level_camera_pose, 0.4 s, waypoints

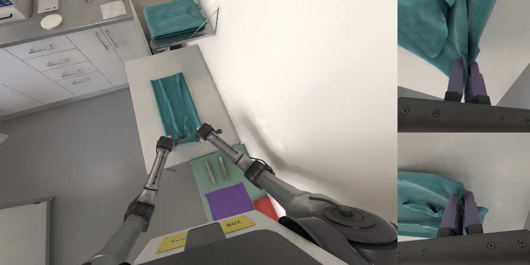R 23 847 256, -6 98 18, 31 19 -93, 7. L -180 846 189, -6 98 18, 31 19 -93, 7. Base. Head -14 72. Camera 932, 0 95 31, 100 0 0
R506712314494598518531519407007 L455711297494598518531519407007 B500500500 E500500

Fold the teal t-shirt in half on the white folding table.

R507699310494598521531522407006 L456699294493598520531521407005 E500554
